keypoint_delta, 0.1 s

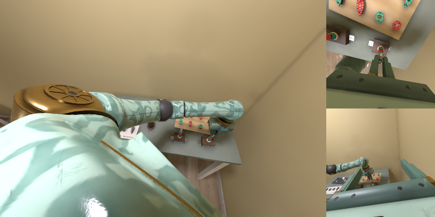R 435 242 -39, 7 7 99, 100 -1 -7, 110. L 284 553 284, 0 100 -1, 100 0 -9, 12. Base. Head 45 50. Camera 686, 0 77 64, 100 0 0

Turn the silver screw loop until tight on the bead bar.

R500500500 L500500500486501492515501508 B500500500 E499500
